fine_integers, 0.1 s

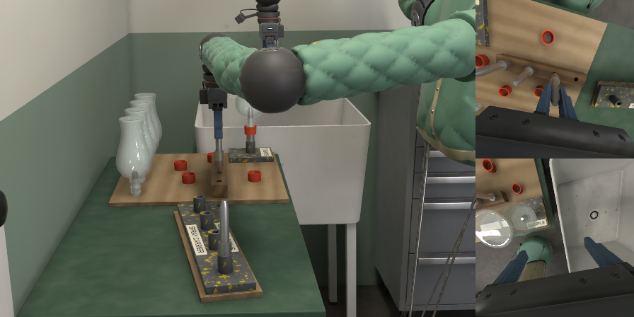R 525 -439 281, 0 0 -100, 0 -100 0, 110. L 684 -88 154, 0 0 -100, 1 100 0, 15. Base. Camera 706 1569 553, -4 -96 -27, -100 5 -1
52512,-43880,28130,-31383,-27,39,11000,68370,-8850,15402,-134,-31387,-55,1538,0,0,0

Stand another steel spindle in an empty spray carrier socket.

52507,-43889,28136,-31379,-27,39,11000,68494,-7145,17569,-127,-31395,-39,37,-3,-4,-1
